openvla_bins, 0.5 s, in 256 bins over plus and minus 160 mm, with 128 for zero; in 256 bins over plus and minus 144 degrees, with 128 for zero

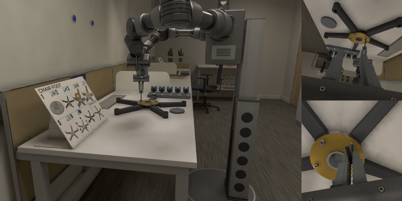R -69 -64 1530, -1 97 22, -99 2 -11, 5. L -41 -149 1137, 17 52 83, -97 -5 23, 30. Base. Camera 429, 0 -97 -24

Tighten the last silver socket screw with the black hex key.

127 128 128 128 144 132 0 128 128 128 128 128 128 69 128 128 128
